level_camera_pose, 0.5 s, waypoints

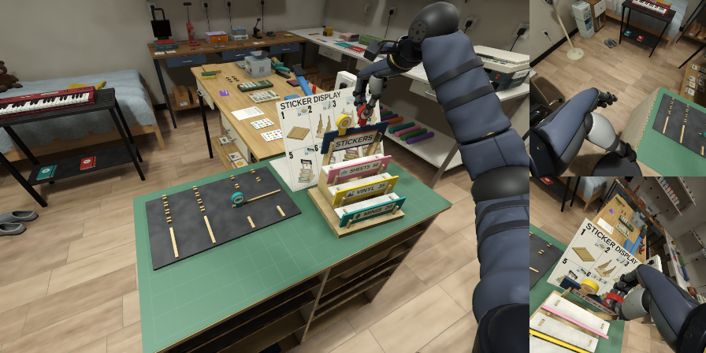R 262 270 582, 7 100 2, -31 0 95, 7, tips 15 35 124, 23 57 125, 4 56 125, -10 43 56, -22 42 51. L -423 212 109, 47 77 43, 88 -36 -31, 96, tips 15 12 123, 21 -106 124, 4 -106 125, -13 -107 122, -28 -104 102. Base. Head -20 41. Camera 573, 0 66 75, 100 0 0
R566567395507600502469500595007t500500500i500500500m500500500r500500500l500500500 L394553277547577543588464469096t500500500i500500500m500500500r500500500l500500500 B500500500 E500500

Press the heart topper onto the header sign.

R564570396506600501463502593000t501527489i499487495m501485492l501499500
